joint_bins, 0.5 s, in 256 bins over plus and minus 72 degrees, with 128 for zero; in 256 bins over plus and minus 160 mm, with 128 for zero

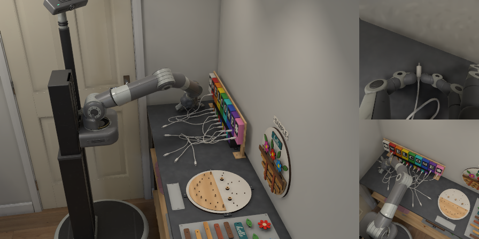R joints 4 67 47 81 -19 42 -7, 614 432 859, -10 60 -80, 95 30 10, 7, tips 0 -17 158, 30 121 160, 0 13 160, -30 124 157. Torso joints 763. Base. Camera 215 -1890 2144, 13 85 -50, 99 -16 -1

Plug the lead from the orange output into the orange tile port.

128 128 128 128 128 128 128 0 128 130 127 128 126 129 128 122 125 128 125 130 128 128 128 128
